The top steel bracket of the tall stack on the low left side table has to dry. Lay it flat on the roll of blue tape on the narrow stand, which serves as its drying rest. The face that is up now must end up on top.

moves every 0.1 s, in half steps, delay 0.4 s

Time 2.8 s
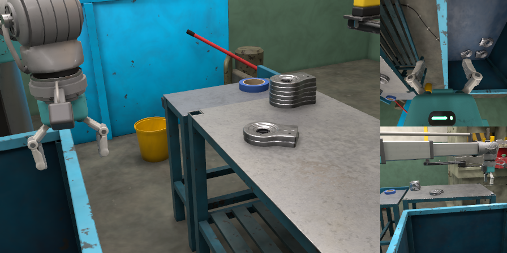C523 R456563370500600501407500464070e440514389

hold
R500504500
R500516500e500518500
R500534500e500532500
R500548500e500542500
R500556500e500544500
R500556500e500544500
R500554500e500542500
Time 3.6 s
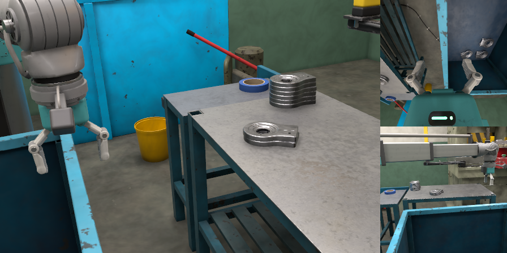C523 R456566370500600501407500464070e440516389

R500556500e500544500
R500552500e500542500
R500540500e500540500
hold
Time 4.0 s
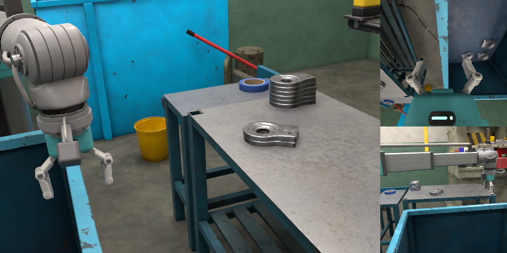C523 R456576370500600501407500464070e440526389

hold
hold
R511500519498498498500
R525500537494496499500
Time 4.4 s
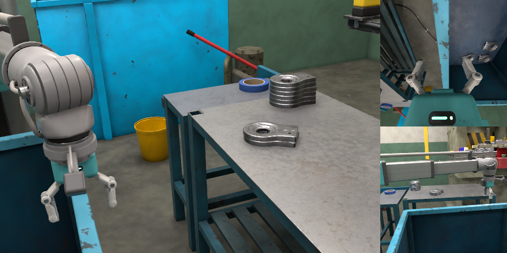C523 R456585370500600501407500464070e441536389

R538498557492492497500
R548498570489490495496
R554498581487488494500
R558498587487488494495
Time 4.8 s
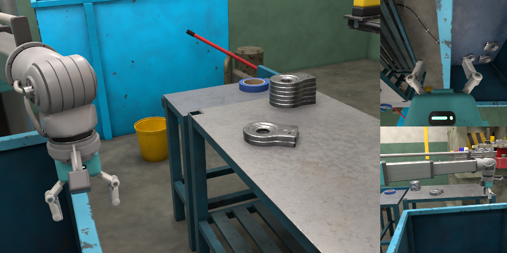C523 R459585374500600499407500462070e442536394

R559496589489488493500
R561494590489488493500
R561494589487488492500
R561494589487488492497
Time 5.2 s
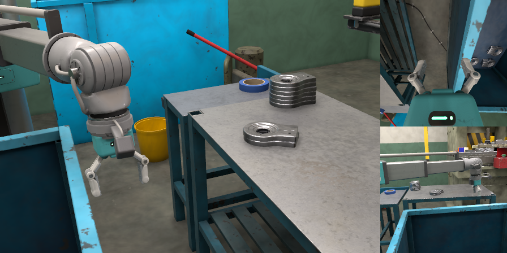C523 R470585392505599490411500455064e450536413

R559494589489488491500
R561494589489488491497
R561492589489488491500
R561492589489488491500
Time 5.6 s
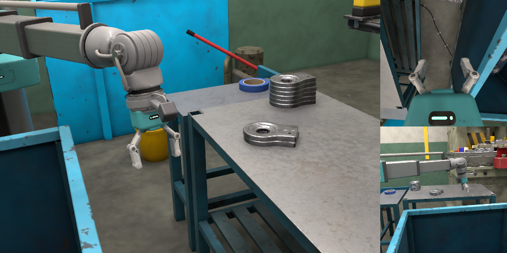C523 R483584412512597481415500447062e458536435

R561492589489488491500
R561492589491488491497
R561492590491488491500
R559492591493488493497
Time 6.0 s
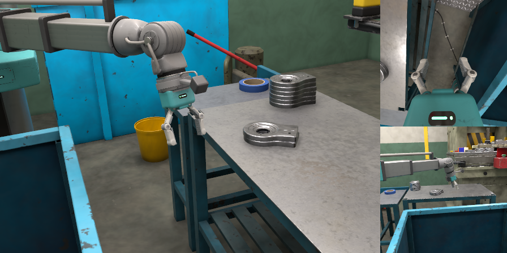C523 R497582431520594474421500439059e465536456

R559496589497488494500
R561498589500488498500
R561500590500488500500
R559500591500488500500
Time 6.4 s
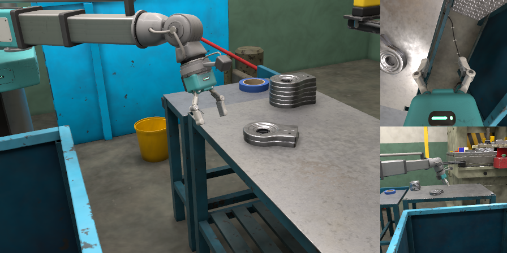C523 R510580452528591469426499432054e473536476

R559500591500488500500
R561500589500488500497
R559500589502488500500
R559500591502488498500
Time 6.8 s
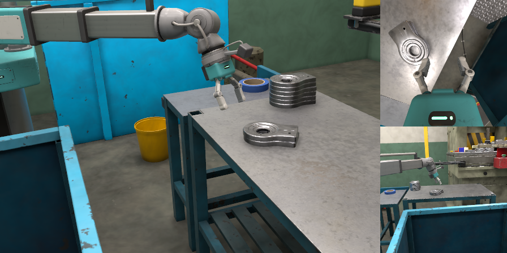C523 R521580469531591471432499427054e481536488

R559500591500486498500
R559500589500486500500
R561500589502488500500
R561498589502488500500
